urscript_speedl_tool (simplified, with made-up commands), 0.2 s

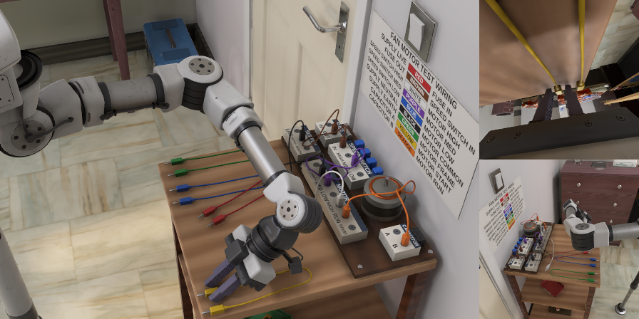R -52 966 697, -68 70 -21, 30 0 -96, 24. Base. Camera 1802, 0 68 74, 100 1 0

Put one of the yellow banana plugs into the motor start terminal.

speedl(in_tool([0.000, 0.000, 0.000, 0.00, 0.00, 0.00]), a=5)
rq_move(254)
set_base([0.000, 0.000, 0.00])
